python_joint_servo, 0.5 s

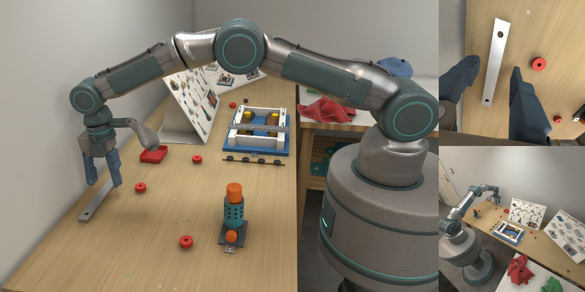R joints -4 64 51 0 71 -83, 744 54 45, -11 0 -99, -99 4 11, 58. Torso joints 165. Base. Camera 355 831 598, 12 -87 -48, -99 -13 0
arm.servo_j([-0.074, 1.113, 0.886, 0.003, 1.247, -1.455])
arm.gripper.move(0.058)
torso.move(0.165)
base.move(0.000, 0.000, 0.000)

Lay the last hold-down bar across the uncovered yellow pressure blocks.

arm.servo_j([-0.073, 1.158, 0.874, 0.003, 1.214, -1.456])
